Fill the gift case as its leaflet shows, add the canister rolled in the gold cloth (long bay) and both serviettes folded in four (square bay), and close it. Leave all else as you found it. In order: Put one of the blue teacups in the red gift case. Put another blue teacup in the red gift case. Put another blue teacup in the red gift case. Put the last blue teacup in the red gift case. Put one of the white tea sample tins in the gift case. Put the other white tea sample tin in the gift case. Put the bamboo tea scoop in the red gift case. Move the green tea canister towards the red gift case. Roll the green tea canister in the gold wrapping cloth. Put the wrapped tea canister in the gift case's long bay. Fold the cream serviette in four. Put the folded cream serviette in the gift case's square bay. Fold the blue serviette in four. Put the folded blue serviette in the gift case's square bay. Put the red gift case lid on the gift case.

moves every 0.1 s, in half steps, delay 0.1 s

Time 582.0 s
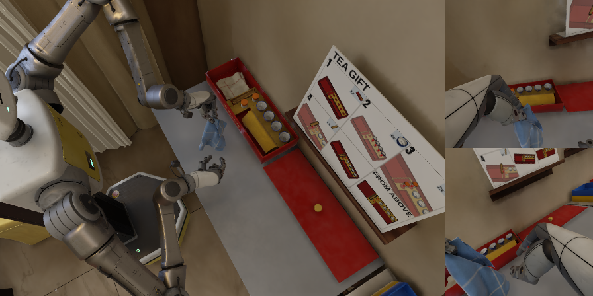C566 R479740344516556581597505478014t515529634i516571635m507547581r489544571e447727222 L478719375525594478435500424000t517457635i518444636m507452568r489453560e407623428

R498494540503510504500e519538564 Lt503476490
R498494540503510502500e519532564 Lt503476490
R499496538503512502500 Lt503476491
R499498538503512504500 Lt503476491
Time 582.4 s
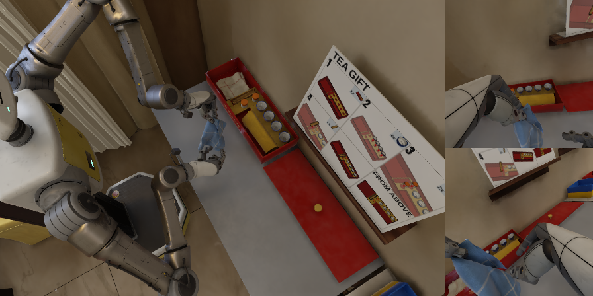C566 R479739352521554581595508470014t515529634i516571635m507547581r489544571e451736235 L478719375526594478435500424000t517457635i518444636m507452568r489453560e407623428

R503500536503508504500 Lt503476491
R504506534 Lt503476491
R505514532 Lt503476490
R506520531e506508526 Lt503476490
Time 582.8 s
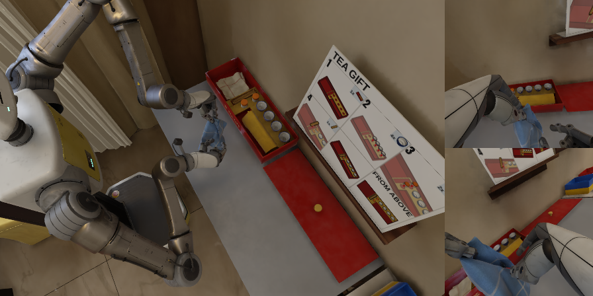C566 R481740360524553581593511466014t515529634i516571635m507547581r489544571e452742246 L478719375526594478435500424000t517457635i518444636m507452568r489453560e407623428

R506518526e504504521 Lt503476490
R504514518e501504514 Lt503476491
R500506509e501502507 Lt503476491
Lt503476491
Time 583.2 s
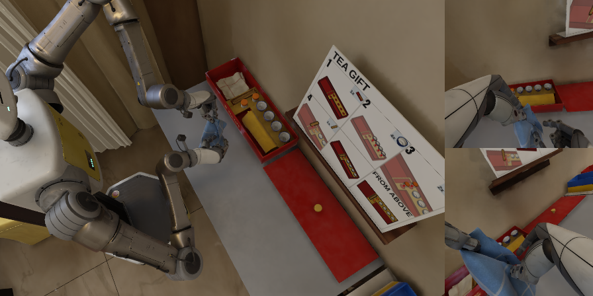C566 R482744365524553581593511466014t515529634i516571635m507547581r489544571e452744251 L478719375526594478435500424000t517457635i518444636m507452568r489453560e408623428

R497498501 Lt503476491
Lt503476490
Lt503476490
Lt503476490
Lt503476491
Lt503476491
R497498501504500497500 Lt503476491
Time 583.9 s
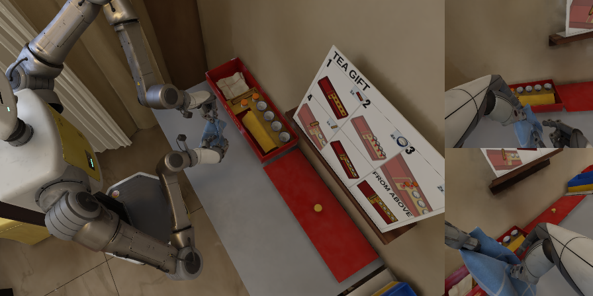C566 R482744365524553581593511466014t515529634i516571635m507547581r489544571e452744251 L478719375525594478435500424000t517457635i518444636m507452568r489453560e408623428

R497500501509502496500 Lt503476491
R496502500516502495500 Lt503476490
R496502500524502490500e445536483 Lt503476490
R495504497529504489500e422552484 Lt503476490
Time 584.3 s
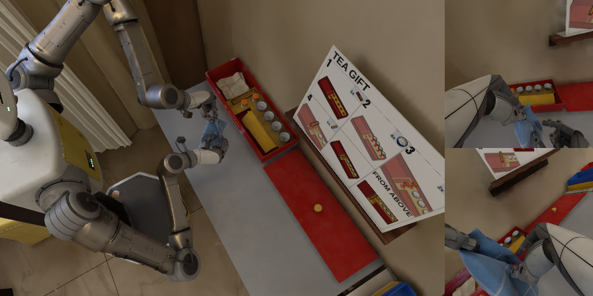C566 R482744365525547584593511466014t515529634i516571635m507547581r489544571e449746250 L478719375525594478435500424000t517457635i518444636m507452568r489453560e408623428

R495506497529504489500e411556487 Lt503476491
R494506499532504488500e407554494 Lt503476491
R496506500532504488500e402550502 Lt503476491
R496506500529502489500e408544508 Lt503476490
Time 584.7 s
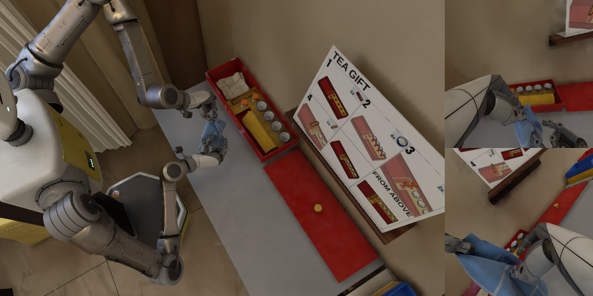C566 R482744365531527591593511466014t515529634i516571635m507547581r489544571e432757247 L478719375525594478435500424000t517457635i518444636m507452568r489453560e407623428

R496504500522502489500e425534511 Lt503476490
R497502498515502494500 Lt503476490
Lt503476491
Lt503476491
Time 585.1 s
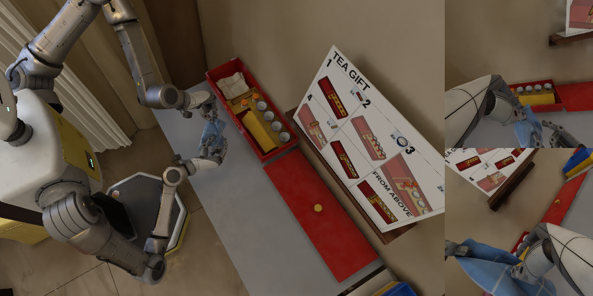C566 R482745365533509594594510466014t515529634i516571635m507547581r489544571e416764248 L478719375526594478435500424000t517457635i518444636m507452568r489453560e407623428

Lt503476491
R497498501501500498500 Lt503476491
Lt503476490
Lt503476490
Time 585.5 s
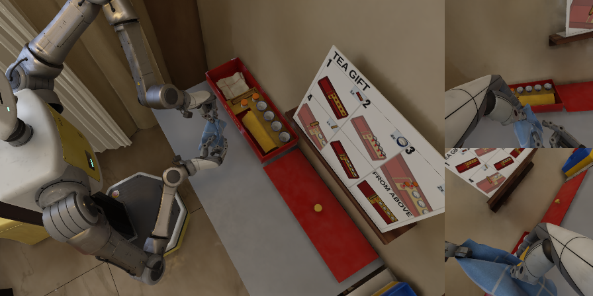C566 R482745365533509594594510466014t515529634i516571635m507547581r489544571e416764248 L478719375525594478435500424000t517457635i518444636m507452568r489453560e408623428

Rt500503500i500498500 Lt503476490
Rt501505500i501496500 Lt503476491
Lt503476491
Rt500504500i500496500 Lt503476491
Ri500496500 Lt503476491
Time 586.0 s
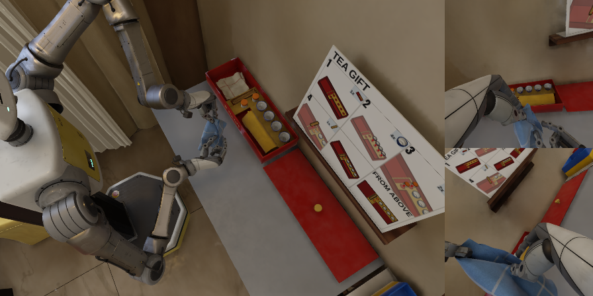C566 R482745365533508594594510466007t516534634i517568635m507547580r489544571e416764248 L478719375526594478435500424000t517457635i518444636m507452568r489453560e408623428

Rt500503500i500496500 Lt503476490
Rt500503500i500496500 Lt503476490
Rt500503500i500496500 Lt503476490
Rt500503500i500496500 Lt503476491
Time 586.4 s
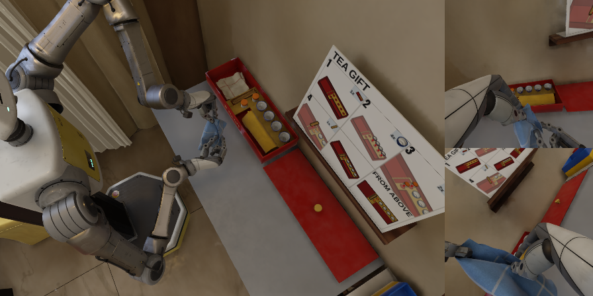C566 R482745365533508594594510466002t516537634i517563635m507547580r489544571e416764248 L478719375526594478435500424000t517457635i518444636m507452568r489453560e408623428

Rt501503500i501496500 Lt503476491
Rt501503500i501495500 Lt503476491
Rt501503500i501495500 Lt503476491
Rt500503501i500496500 Lt503476490
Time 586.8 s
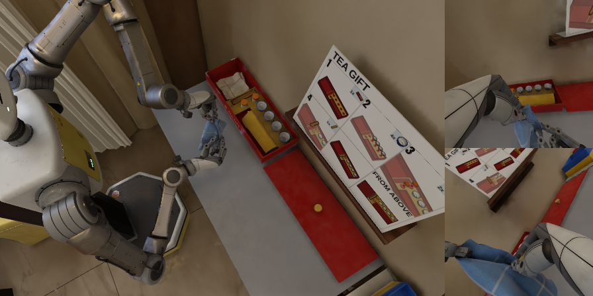C566 R482745365533508594594510466000t517541634i518558636m507547580r489544571e416764248 L478719375526594478435500424000t517457635i518444636m507452568r489453560e408623428

Rt500504500i500495499 Lt503476490
Rt501505500i501494498 Lt503476490
Rt501507499 Lt503476491
Rt501505498i501495498 Lt503476491
Rt502513496i502487496m500500498r500500498 Lt503476491
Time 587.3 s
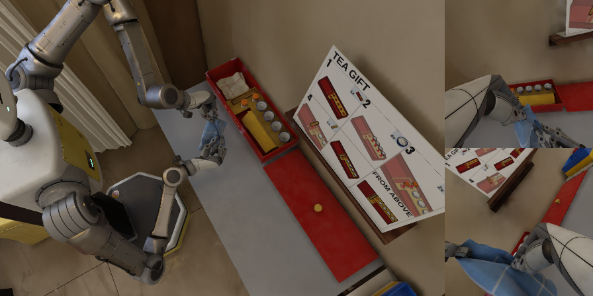C566 R482745365533508594594510466000t517541636i518557636m507547580r489544571e416764248 L478719375526594478435500424000t517457635i518444636m507452568r489453560e408623428

Rt502520492i503479492m500500496r500500497 Lt503476491
Rt503523491i504477490r500500497 Lt503476490
Rt503524490m500500497r500500497 Lt503476490
Rt503524490i502478490m500500497r500500497 Lt503476490
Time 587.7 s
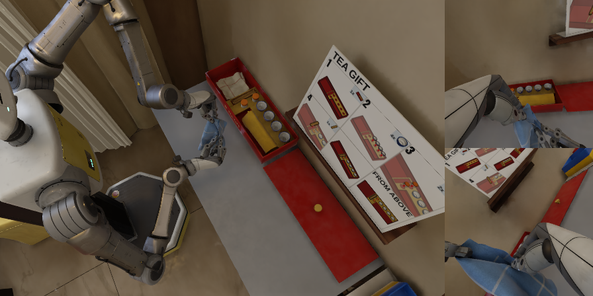C566 R482745365533508594594510466000t517541635i520555636m507547577r489544569e416764248 L478719375526594478435500424000t517457635i518444636m507452568r489453560e408623428

Rt503524490m500500497r500500497 Lt503476491
Rt503524491m500500497r500500497 Lt503476491
Rt503524491m500500497r500501497 Lt503476491
Rt503525491m500500497r500501497 Lt503476490
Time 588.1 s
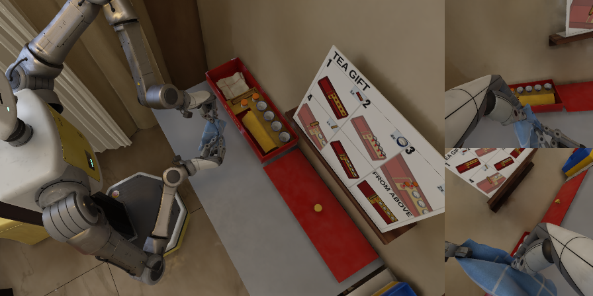C566 R482745365533508594594510466000t517541635i519555636m507547573r489544565e416764248 L478719375526594478435500424000t517457635i518444636m507452568r489453560e408623428

Rt503524491m500500497r500501497 Lt503476490
Rt503524490m500500497r500501498 Lt503476490
Rt503524490m500501498 Lt503476491
Rt503524490m500501498r500502499 Lt503476491
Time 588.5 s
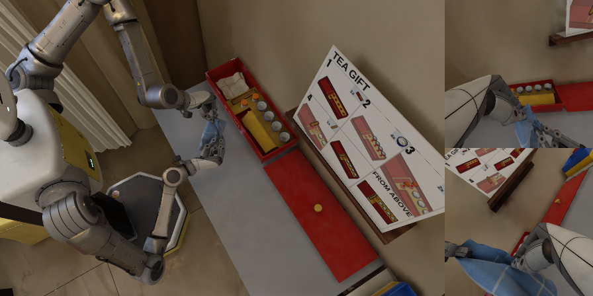C566 R482745365533508594594510466000t517542635i519555636m507547570r489545561e416764248 L478719375526594478435500424000t517457635i518444636m507452568r489453560e408623428

Rt503524491m500501499 Lt503476491
Rt503524491 Lt503476491
Rt503524491 Lt503476490
R498496499497498501500t503524491e499500502 L496498503500502500500t503476490
R499490497493494501500t503524490e509496496 L494498503500508500500t503476490
R501484494488490500500t503524490e524488486 L490498506503516499500t503476491
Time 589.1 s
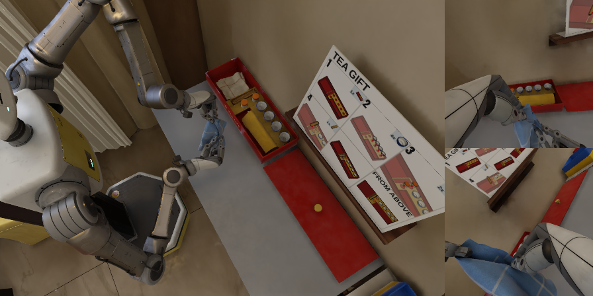C566 R482745365533509594594510467000t517541635i519555636m507548568r489547560e416764248 L478719375525594478434500425000t517457635i518444636m507452568r489453560e407623428

R505476491481486501500t503524491e548474476 L488500509504524500500t503476491
R505472491477482501500t503524491 L487500511503530502500t503476491
R504470493477480501500t503524491 L486500513502532501500t503476490
R504472493477480501500t503524491 L487500511502530501500t503476490
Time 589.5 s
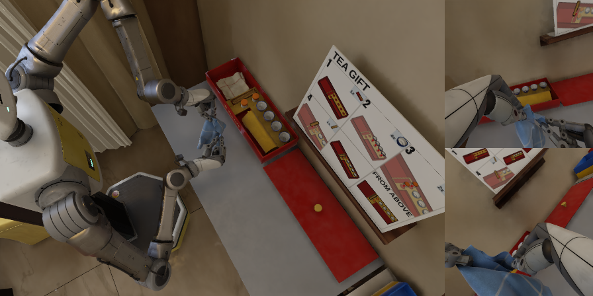C566 R483741363523521595597507475000t517541635i519555636m507548568r489547560e425758243 L476719376521595476423501436000t517457635i518444636m507452568r489453560e404623434

R504472493475478500500t503524490 L485500510503530502500t503476490
R504470493474478501500t503524490 L486500508503532502500t503476491e478500527
R503470495476480502500t503524490 L488500509502532501500t503476491e477500524
R502472497477480501500t503524491 L489498508502530501500t503476491e480502523
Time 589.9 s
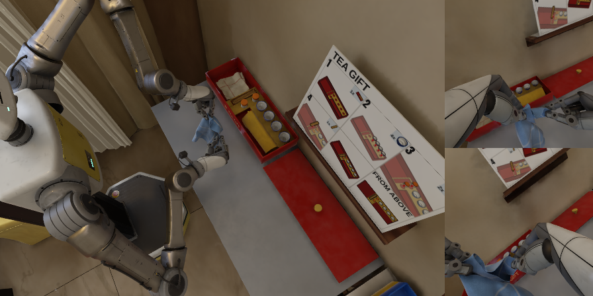C566 R484736361508538592599505489000t517541635i519555636m507548568r489547560e442744236 L474720378514596475410501456000t517457635i518444636m507452568r489453560e399624440

R501474498475480500500t503524491 L489500508501530503500t503476491
R502472501475480500500t503524491 L490500506502530501500t503477490
R501474503478480499500t503524490 L492500507504530497500t503477490
R499476502479480497500t503524490 L490500506503530495500t503477491
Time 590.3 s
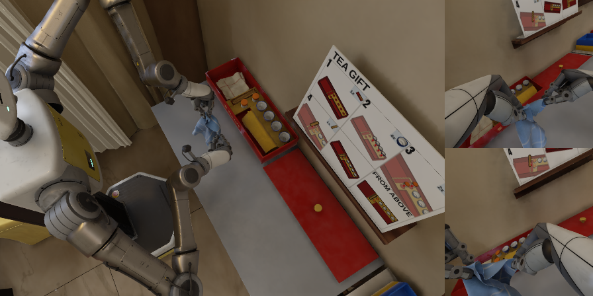C566 R484731361495553584600504503000t517541635i519555636m507548568r489547560e457726232 L472720380507596474403501478000t517457635i518444636m507452568r489453560e395624445

R497474501478478494500t503524490e548414497 L488500505499530493500t503476491
R497474501479478493500t503524491e543416501 L489502503499530490500t503476491
R498476503481480494500t503524491 L491502504500528488500t503476491
R497478505481480494500t503524491 L491502504501528489500t503476491
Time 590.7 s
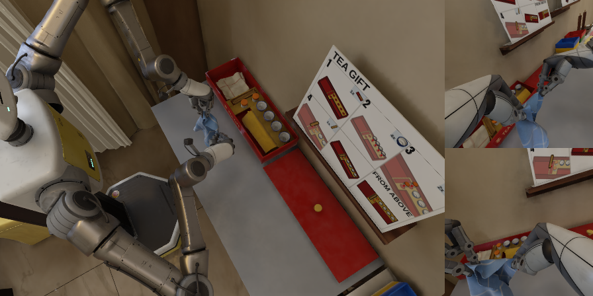C566 R484727360485566574598503518000t517541635i519555636m507548568r489547560e466709231 L470721380506597475400506500000t517457635i518444636m507452568r489453560e391629451

R497478505481478494500t503525491 L493500505501528489500t503476491
R497478505481478494500t503525490 L492500502499530490500t503476491
R497478505481480494500t503524490 L492502502499530490500t503476491
R496478507481480494500t503524490 L492502502500530488500t503476491
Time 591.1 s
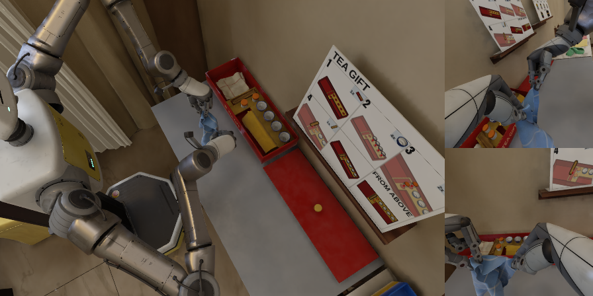C566 R483723361478576561595502533000t517541635i519555636m507548568r489547560e472696233 L469721381508596474403514522000t517457635i518444636m507452568r489453560e388635457

R496480507481480494500t503524490 L493502505500528488500t503476491
R495478509481480494500t503524491 L494502503499528490500t503476490
R495478509481480494500t503524491 L492502502500528491500t503476490
R495478509482478492500t503524491 L492500502500528488500t503476490
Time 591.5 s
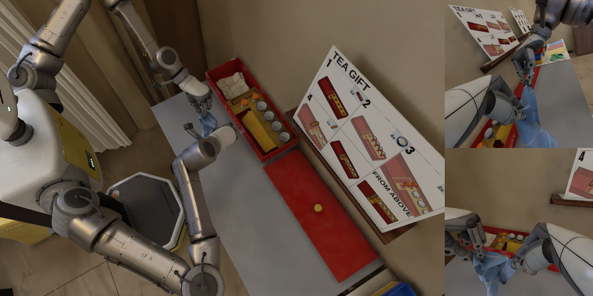C566 R483720362474585545589503546000t517541635i519555636m507548568r489547560e477685238 L468722381510596473412521542000t517457635i518444636m507452568r489453560e385641462

R493478508480478491500t503525490 L493500501498528487500t503476491
R492476509481480489500t503525490 L494500503496528486500t503476491
R493476512480480486500t503525490 L494500503494526485500t503476491
R490478513481480485500t503524490 L494500503494524485500t503476490
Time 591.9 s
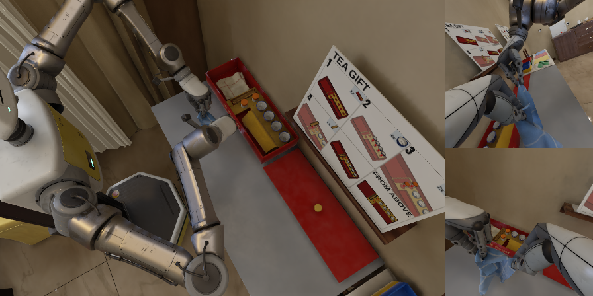C566 R482716363474592529581505559000t517541635i519555636m507548568r489547560e480677244 L467722382513594470425529559000t517457635i518444636m507452568r489453560e383648465

R490476513481480485500t503524490 L492502502494524485500t503476490
R489476515481480485500t503524491e516468546 L492502502495524484500t503476490
R488476516484480484500t503525491e512464548 L493500501494524483500t503476491
R487476518484480484500t503525491e511466550 L495500502493524484500t503476491
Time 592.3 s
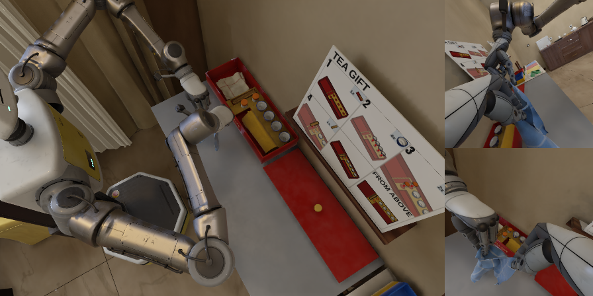C566 R481712365481598511572506570000t517541635i519555636m507548568r489547560e484670253 L466723382517592464441539570000t517457635i518444636m507452568r489453560e380658469

R486476517481480485500t503524490e511472550 L494502503494524485500t503476491e499552506
R488476516483482486500t503524490 L495502502494522485500t503476491
R490484513487486490500t503524490 L496502500494518490500t503476490
R493488508492492493500t503524490 L497500498497512494500t503477490
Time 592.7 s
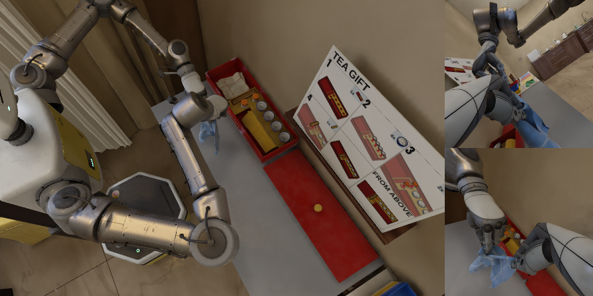C566 R479707369492600497561508579000t517541635i519555636m507548568r489547560e486663262 L466723382521588457459548577000t517457635i518444636m507452568r489453560e378668471

R495490502497496496500t503524491 Lt503476490
R497494498t503524491 L497500498t503476491
Rt503524491 Lt503476491
Rt503524490 Lt503476491
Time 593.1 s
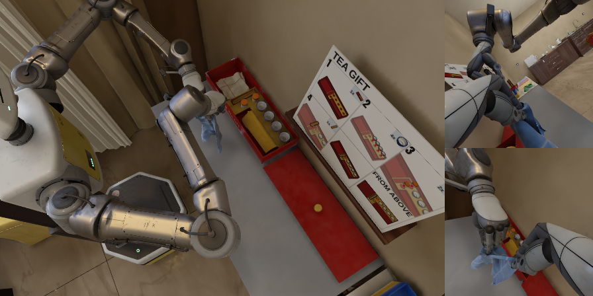C566 R478706370495600493558509581000t517541635i519555636m507548568r489547560e486661265 L466723382521586454465551579000t517457635i518444636m507452568r489453560e378670471

Rt503524490 Lt503476491
Rt503524490 Lt503476491
Rt503524491 Lt503477490
Rt503524491 Lt503477490
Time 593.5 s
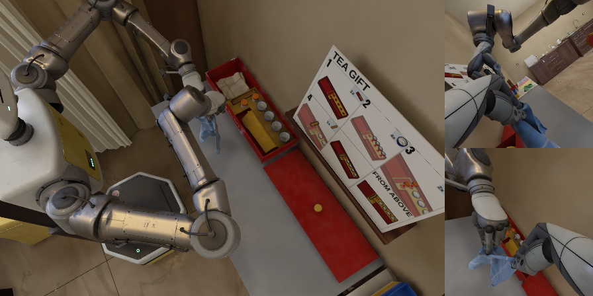C566 R478706370495600493558509581000t517541635i519555636m507548568r489547560e486661265 L466723382521586454465551579000t517457635i518444636m507452568r489453560e378670471

Rt503524491 Lt503477490
Rt503524491 Lt503476491
Rt503524491 Lt503476491
Rt503524490 Lt503476491
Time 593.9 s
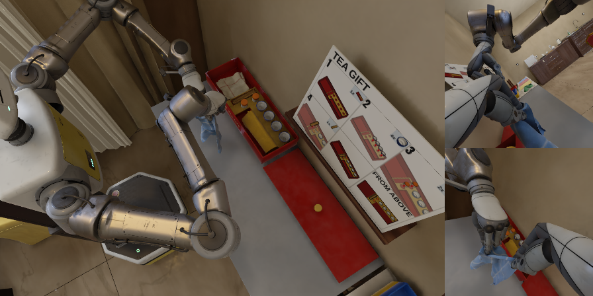C566 R478706370495600493558509581000t517541635i519555636m507548568r489547560e486661265 L466723382521586454465551579000t517457635i518444636m507452568r489453560e378670471

Rt503524490 Lt503476491
Rt503524490 Lt503476491
Rt503524491 Lt503476491
Rt503524491 Lt503477490
